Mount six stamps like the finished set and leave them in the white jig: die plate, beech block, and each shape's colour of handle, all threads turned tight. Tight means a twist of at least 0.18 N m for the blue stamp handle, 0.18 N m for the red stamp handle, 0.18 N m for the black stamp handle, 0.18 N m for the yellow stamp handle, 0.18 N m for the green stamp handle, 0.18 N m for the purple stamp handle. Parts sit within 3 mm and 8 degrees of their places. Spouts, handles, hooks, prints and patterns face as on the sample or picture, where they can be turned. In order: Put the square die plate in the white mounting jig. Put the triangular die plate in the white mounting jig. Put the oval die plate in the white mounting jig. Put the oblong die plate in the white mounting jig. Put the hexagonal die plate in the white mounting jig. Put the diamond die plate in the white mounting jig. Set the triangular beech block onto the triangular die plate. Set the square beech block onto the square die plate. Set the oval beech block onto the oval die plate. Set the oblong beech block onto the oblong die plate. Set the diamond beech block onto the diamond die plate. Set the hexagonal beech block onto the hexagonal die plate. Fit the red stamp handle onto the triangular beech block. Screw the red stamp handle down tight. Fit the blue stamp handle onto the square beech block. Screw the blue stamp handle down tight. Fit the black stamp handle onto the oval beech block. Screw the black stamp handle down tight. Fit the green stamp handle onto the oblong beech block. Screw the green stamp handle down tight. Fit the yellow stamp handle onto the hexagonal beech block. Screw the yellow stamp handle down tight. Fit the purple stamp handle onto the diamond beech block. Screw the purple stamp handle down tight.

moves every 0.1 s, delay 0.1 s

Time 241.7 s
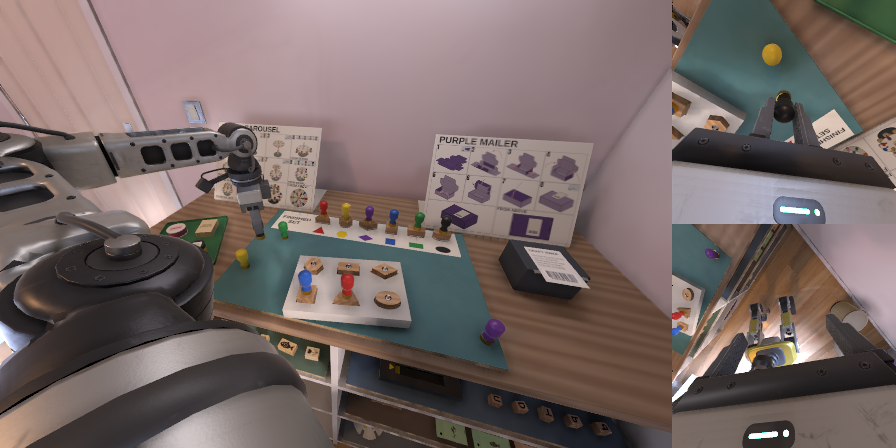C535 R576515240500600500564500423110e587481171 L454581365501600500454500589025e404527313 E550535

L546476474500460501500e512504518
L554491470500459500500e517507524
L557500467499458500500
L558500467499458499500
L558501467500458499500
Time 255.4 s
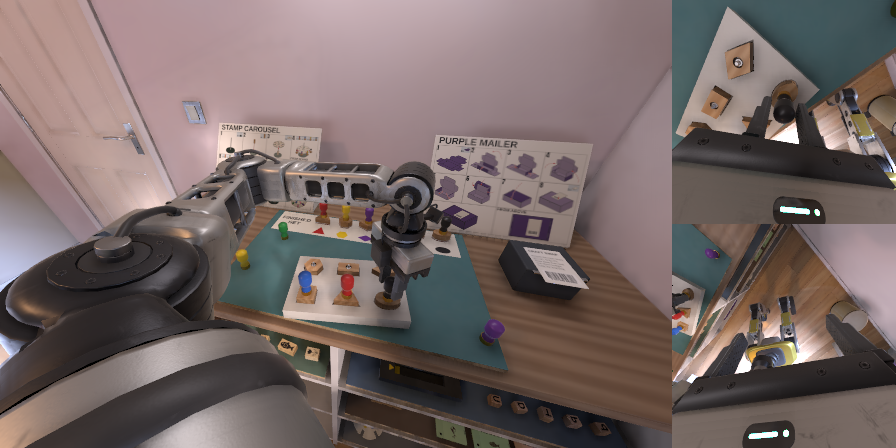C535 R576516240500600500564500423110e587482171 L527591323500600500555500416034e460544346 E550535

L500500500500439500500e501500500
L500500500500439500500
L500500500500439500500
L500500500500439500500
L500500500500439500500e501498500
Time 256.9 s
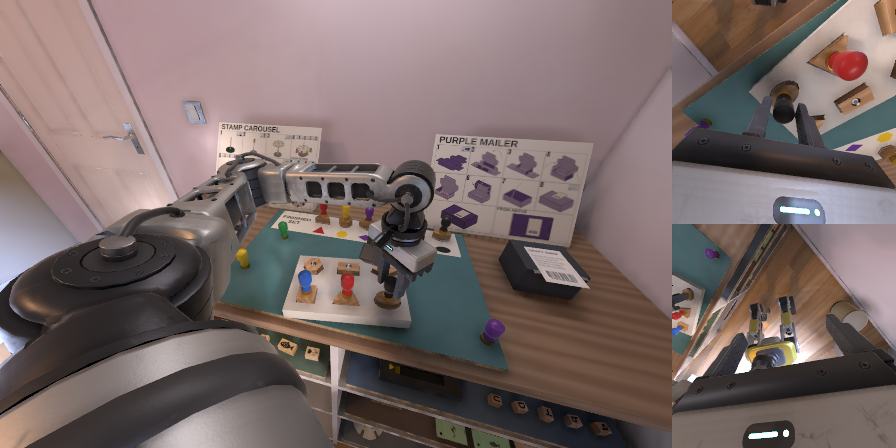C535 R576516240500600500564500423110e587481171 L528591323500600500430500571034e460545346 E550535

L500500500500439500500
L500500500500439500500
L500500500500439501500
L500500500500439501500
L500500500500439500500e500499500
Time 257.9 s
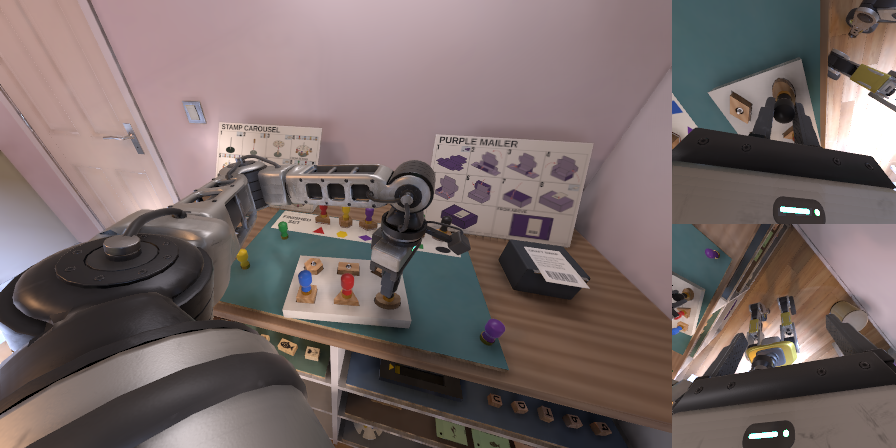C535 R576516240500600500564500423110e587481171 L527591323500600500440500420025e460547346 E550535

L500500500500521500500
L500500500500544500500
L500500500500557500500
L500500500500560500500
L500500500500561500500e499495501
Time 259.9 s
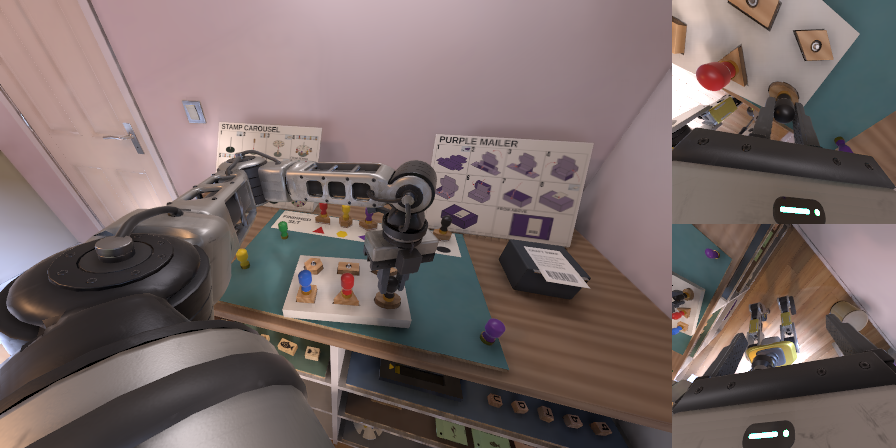C535 R576516240500600500564500423110e587481171 L528591323500600500600500497025e460544346 E550535

L500500501500561500500
L500500500500561500500
L500500500500561500500
L500500500500561500500
L500500500500561500500
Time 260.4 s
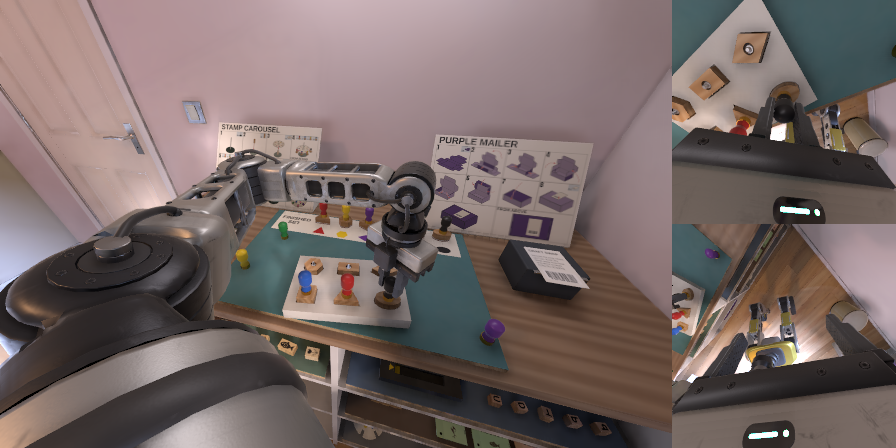C535 R576516240500600500564500423110e587481171 L528591323500600500542500409025e460544346 E550535

L500500500500560500500e498496501
L500500500500542500500
hold
L500500500500503500500
hold
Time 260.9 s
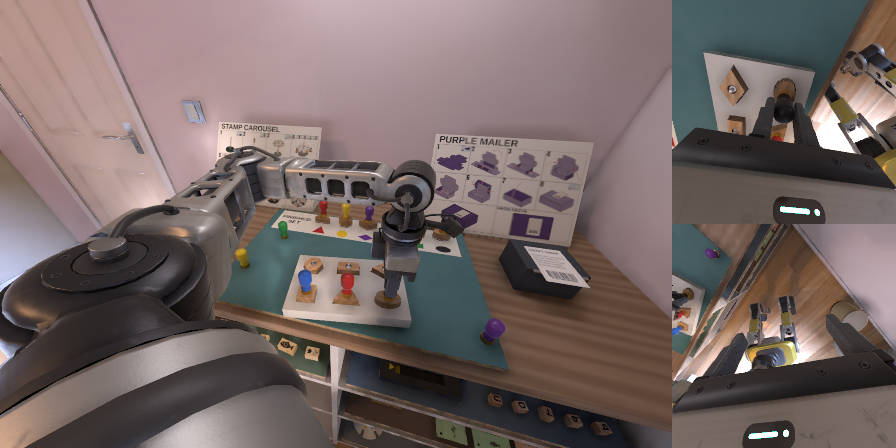C535 R576515240500600500564500423110e587481171 L527591323500600500484500401025e460543347 E550535

L500500500500500500510
L500500500500500500509
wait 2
L500500500500499500500
L500500500500482500500
L500500500500460500500
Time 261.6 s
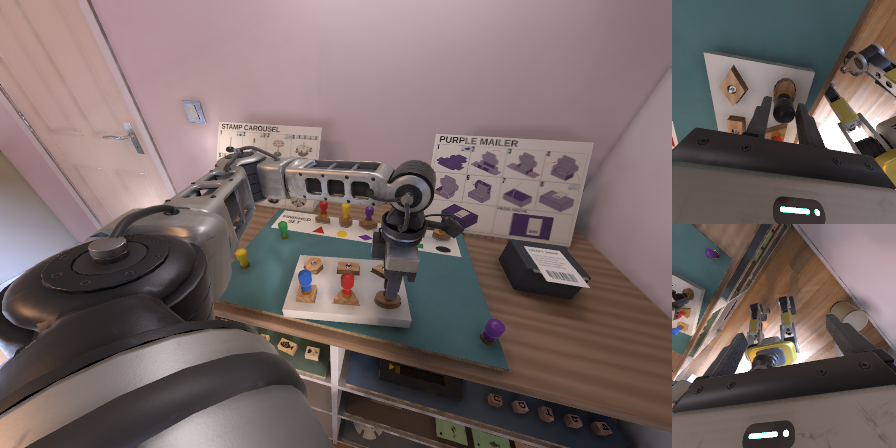C535 R576515240500600500564500423110e587481171 L527591323500600500487500401034e460543347 E550535

L500500500500448500500
L500500500500445500500
L500500500500444500500
L500501500500444500500
L500500500500445500500
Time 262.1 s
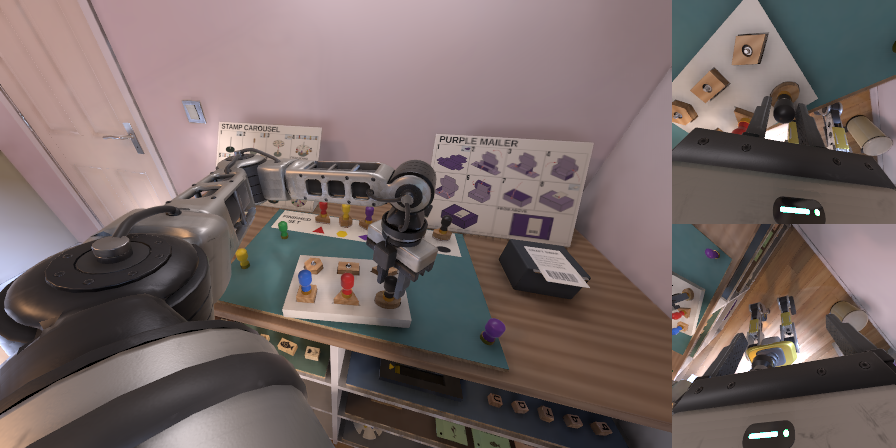C535 R576515240500600500564500423110e587481171 L527591323500600500573500432034e460544346 E550535

L500500500500445500500e500498500
L500500500500445500500
L500500500500444500500
L500500500500444500500
L500500500500445500500
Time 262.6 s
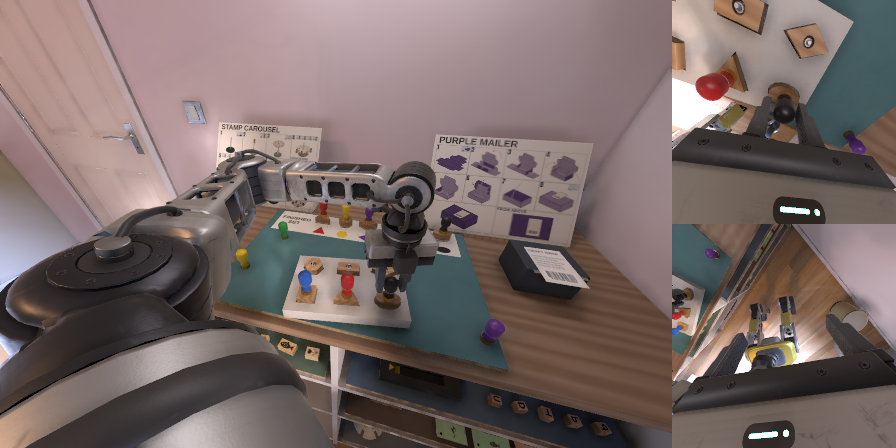C535 R576516240500600500564500423110e587481171 L527591323500600500596500526034e460544346 E550535

L500500500500445500500
L500500500500445500500
L500500500500444500500e500498500
L500500500500444500500
L500500500501445500500
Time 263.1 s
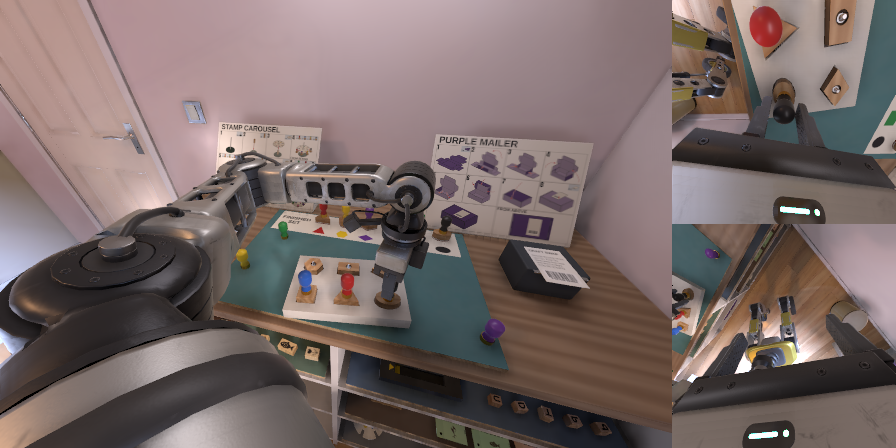C535 R576516240500600500564500423110e587481171 L528591323500600500529500596034e460545346 E550535

L500500500501446500482
L500500500500463500500
L500500500500484500500
hold
L500500500500502500500
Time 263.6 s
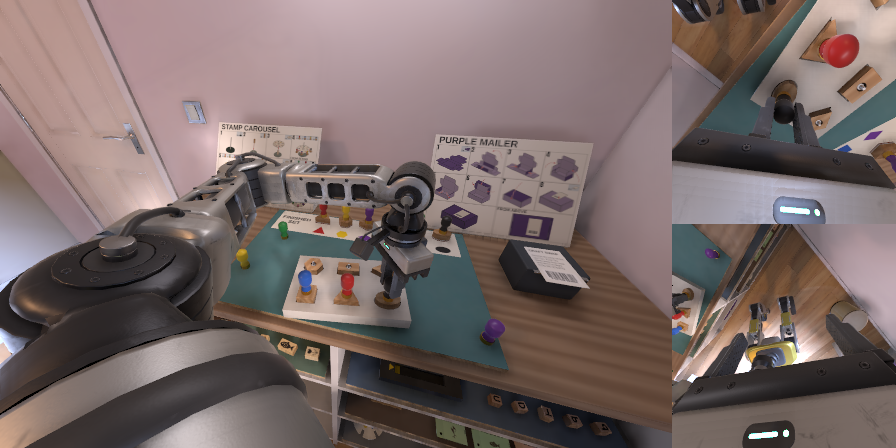C535 R576516240500600500564500423110e587481171 L527591323500600500466500594025e460545346 E550535

L500500500500519500500
L500500500500541500500
L500500500500554500500
L500500500500557500500
L500500500500557500500e498496501
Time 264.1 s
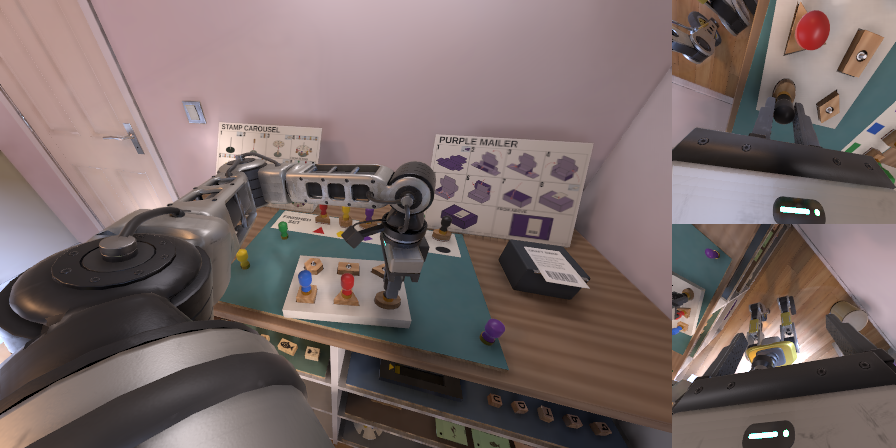C535 R576516240500600500564500423110e587481171 L527591323500600500525500597025e460545346 E550535

L500500500500557500500
L500500500500558500500
L500500500500558500500
L500500500499557500500
L500500500500557500500
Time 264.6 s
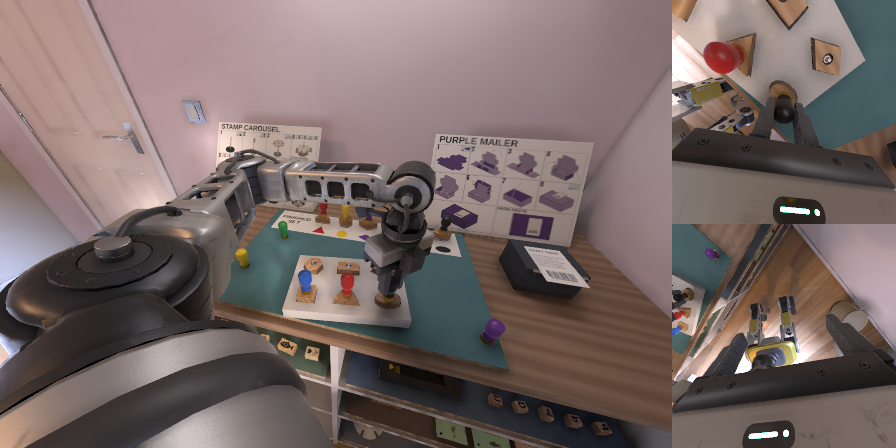C535 R576515240500600500564500423110e587481171 L527591323500600500596500527025e460544346 E550535

L500500500500558500500
L500500500500557500500e501496500
L500500500500549501500
L500500500500539500500
L500500500500529500500
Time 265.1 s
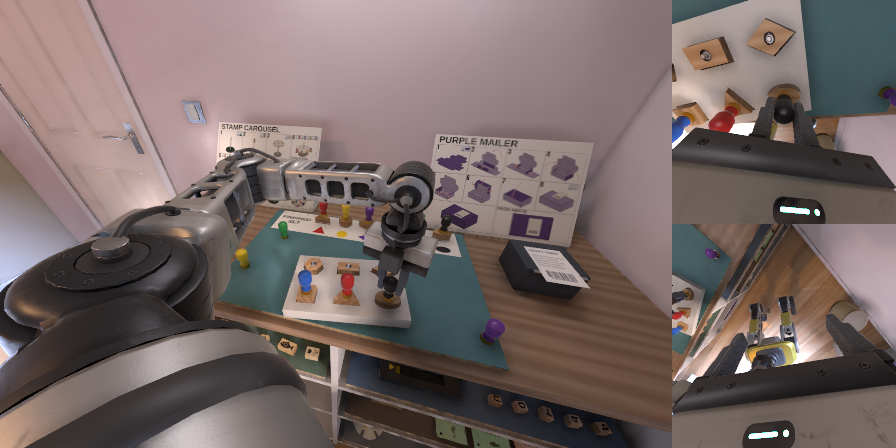C535 R576516240500600500564500423110e587481171 L528591323500600500577500437025e460543347 E550535

L500500500500521500500
L500500500500513500500
L500500500500507500500
hold
hold
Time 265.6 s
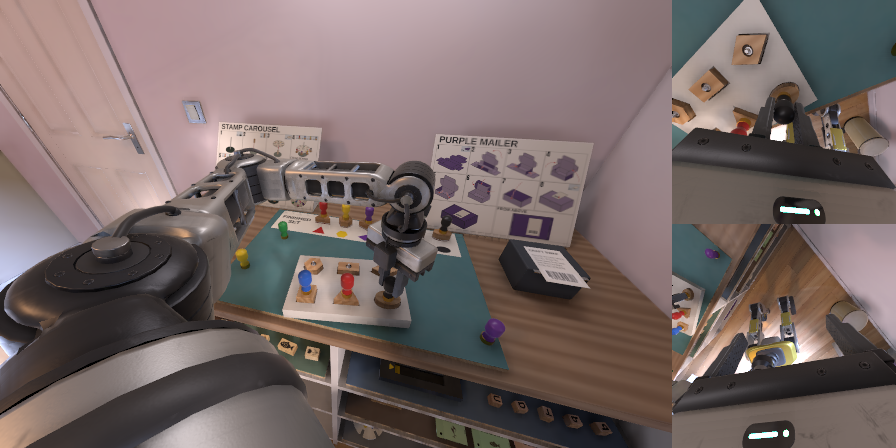C535 R576516240500600500564500423110e587481171 L528591323500600500559500419025e460543347 E550535

L499500499500501500513
hold
hold
hold
hold
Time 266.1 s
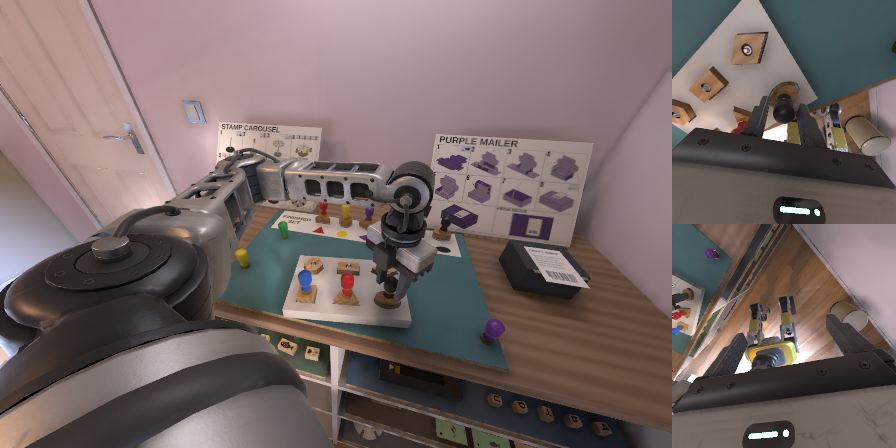C535 R576516240500600500564500423110e587481171 L527591323500600500558500419038e459544347 E550535

hold
L500492501500498500500
L500483501500495500500
L498477502500488500500
L494476506500479501505
L482483517500468501500
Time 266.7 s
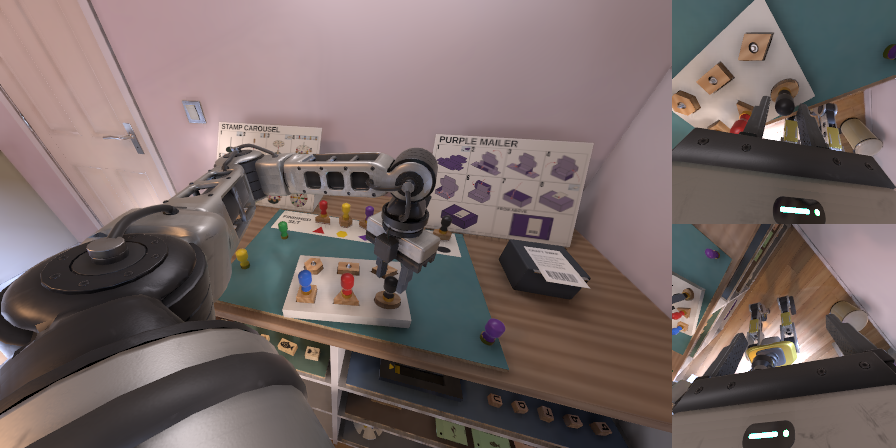C535 R576516240500600500564500423110e587481171 L527584324500600500568500427039e459541347 E550535

L470491528500459500500
L461498536500453500500
L459500539500450500500
L458500540500448500500
L458500540500447500500
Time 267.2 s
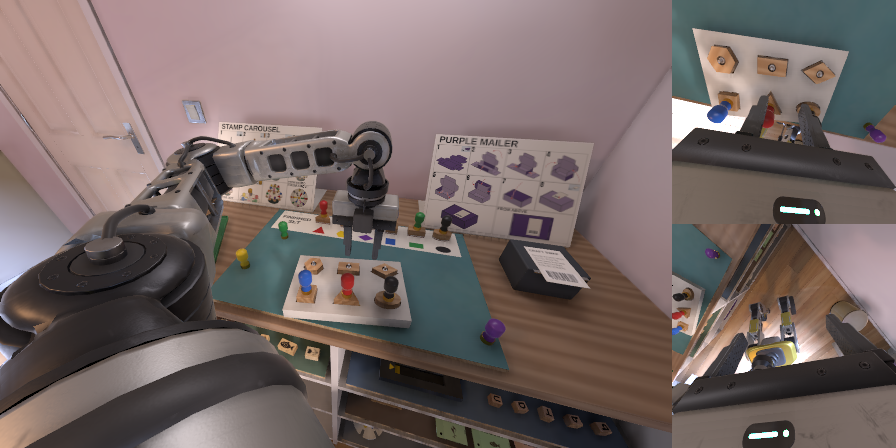C535 R576516240500600500564500423110e587481171 L509580340500600500600500499043e436537341 E550535

L458500541500447500500
L458500540500448501500
L458500540500448501500
L458500540501447501500
L457500540501447500500
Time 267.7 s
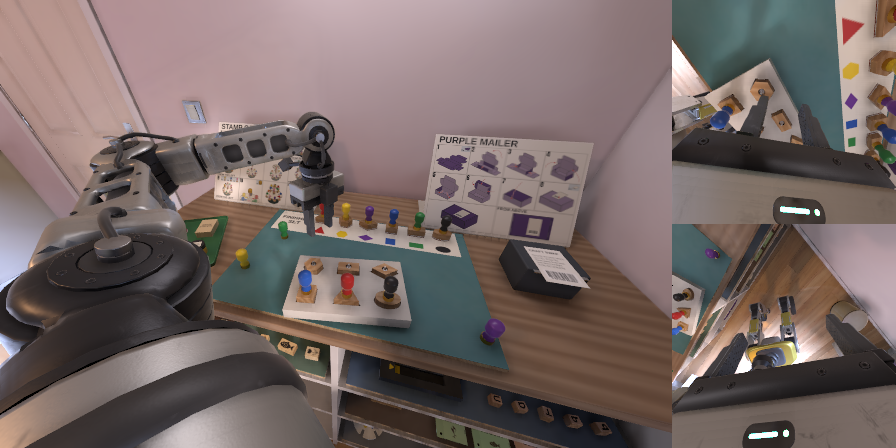C535 R576516240500600500564500423110e587481171 L487580362500600499557501582043e421534332 E550535

L457501540501448500500
L458503540500448500500
L461508538500450501500
L470518528500460501500
L481526518501473501500
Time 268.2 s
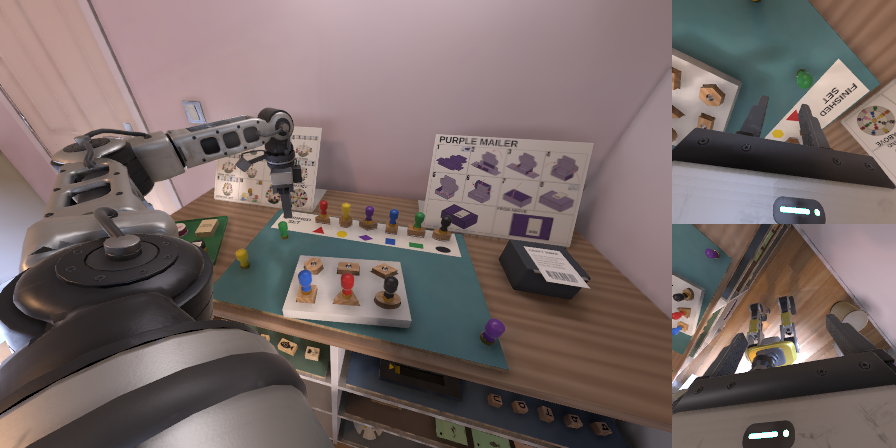C535 R576516240500600500564500423110e587481171 L465583383500600499467501594043e418533329 E550535

L492523509501486500500
L498514503
L501507500
hold
hold
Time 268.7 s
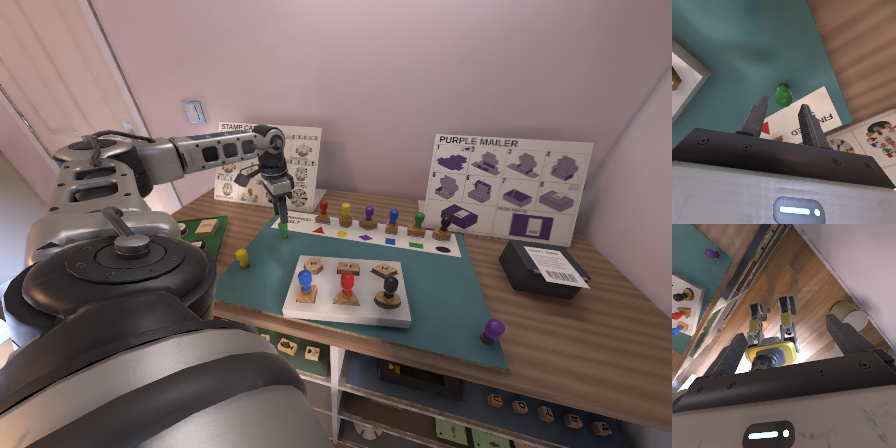C535 R576516240500600500564500423110e587481171 L462591386500600500450500587043e418533329 E550535

hold
hold
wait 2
L500505499500500500496
L499511499
L499518500
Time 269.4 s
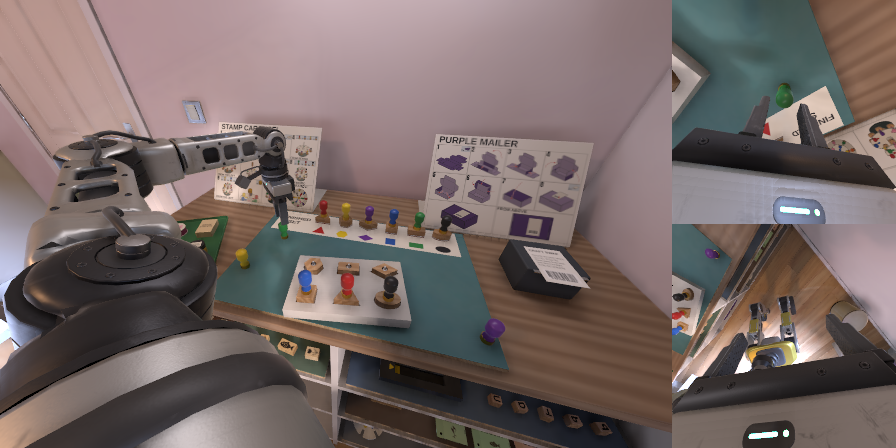C535 R576516240500600500564500423110e587481171 L462593386500600500451500587039e418533329 E550535

L500521500
L500518500
L500512500500500500493
L500506500
L500502500500500500468
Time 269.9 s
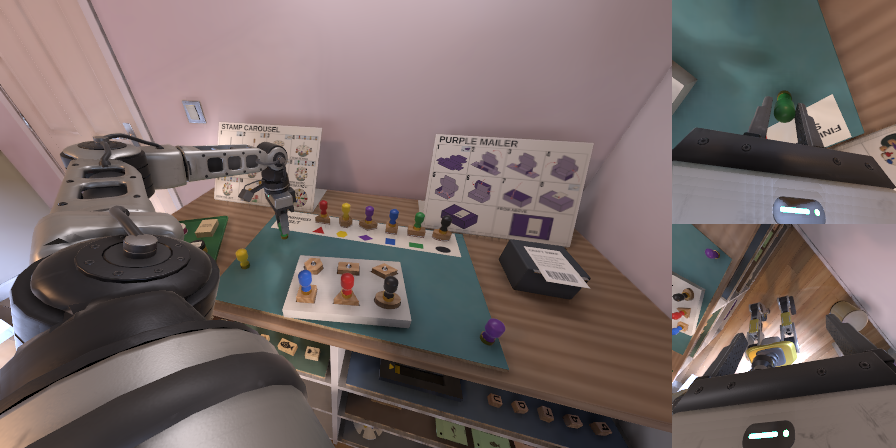C535 R576516240500600500564500423110e587481171 L462601386500600500451500587032e418534330 E550535

hold
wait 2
L500498500
L500491500500499500500
L501481499500495500500
L507469494500479500500
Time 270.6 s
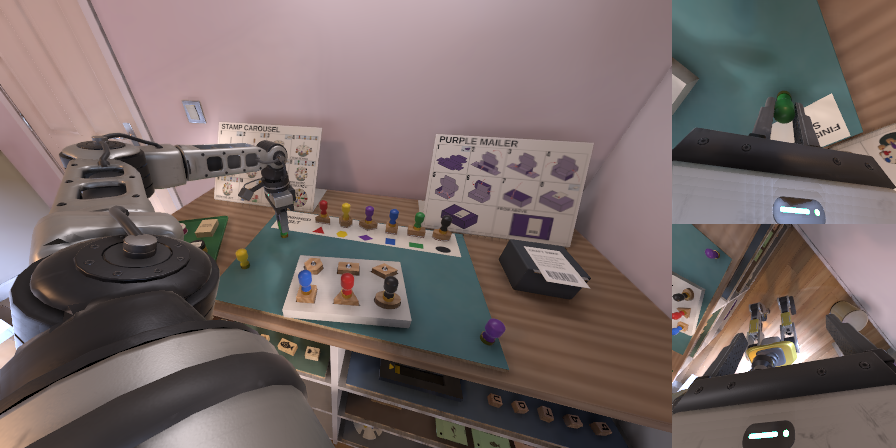C535 R576516240500600500564500423110e587481171 L462597386500600500448500585025e418533329 E550535

L515462487500462500500
L525470479500453500500
L532483472500450500500
L536493469499450500500
L537497468499450500500
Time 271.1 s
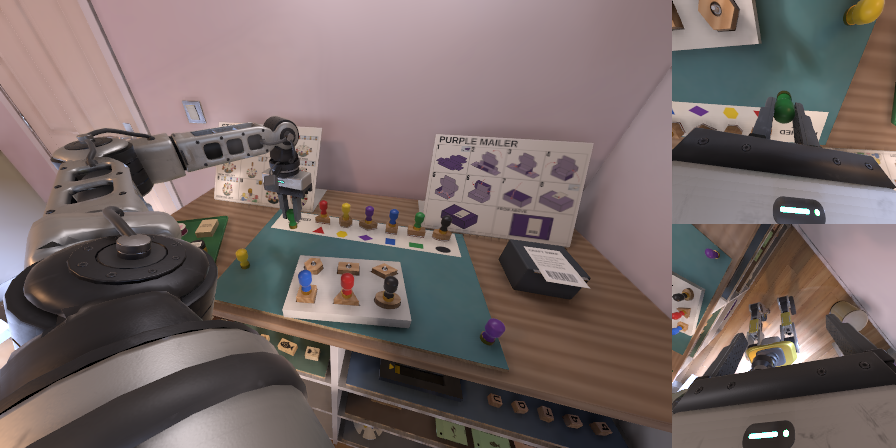C535 R576516240500600500564500423110e587481171 L475585374500600501402500522025e418533329 E550535

L538500467499449500500
L538501467500449500500
L537501468500449500500
L537500468500449500500
L537500468499450499500
